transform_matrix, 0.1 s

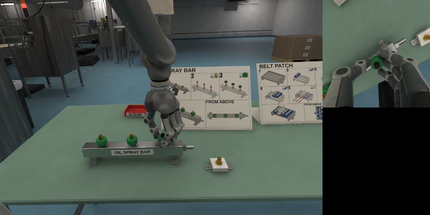R 589 94 102, 0 -1 -100, -13 -99 1, 31, tips 0 -27 176, 30 17 176, 0 28 179, -30 17 176. Base. Camera 136 -179 458, 78 47 -42, 50 -86 -4
matrix: 0.992 -0.129 0.000 0.589 -0.129 -0.992 -0.009 0.094 0.001 0.009 -1.000 0.102; gripper: 0.031; thumb: 0.000 -0.027 0.176; index: 0.030 0.017 0.176; middle: 0.000 0.028 0.179; ring: -0.030 0.017 0.176
base: 0.000 0.000 0.000

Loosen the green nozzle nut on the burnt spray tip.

matrix: 0.945 0.327 0.001 0.587 0.327 -0.945 0.000 0.093 0.001 0.000 -1.000 0.102; gripper: 0.016; thumb: 0.000 -0.018 0.172; middle: 0.000 0.017 0.176
